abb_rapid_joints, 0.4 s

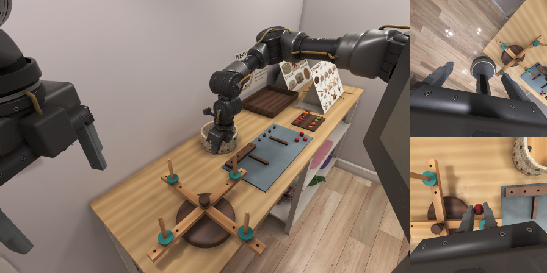R joints 86 40 -106 103 -70 -22 -11, 545 -307 1001, 24 -8 -97, -31 -95 0, 21. L joints 134 14 -131 74 -78 48 139, 588 236 1351, 0 0 -100, 0 -100 0, 110. Torso joints 894. Camera 367 357 1552, 25 -78 -58, -96 -28 -5
T_ROB_R: MoveAbsJ [86.2,40.4,-105.6,103.1,-70.4,-21.7,-10.6], vmax, fine, tool0;
T_ROB_R: g_MoveTo 20.9;
T_ROB_L: MoveAbsJ [134.0,14.5,-131.0,74.2,-77.6,47.7,139.2], vmax, fine, tool0;
T_ROB_L: g_MoveTo 110.0;
Set_torso [893.7];

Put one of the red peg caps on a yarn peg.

T_ROB_R: MoveAbsJ [89.0,27.9,-103.7,84.7,-70.9,-13.8,-19.3], vmax, fine, tool0;
T_ROB_R: g_MoveTo 0.0;
T_ROB_L: MoveAbsJ [133.9,14.6,-130.9,74.3,-77.6,47.6,139.3], vmax, fine, tool0;
Set_torso [894.5];
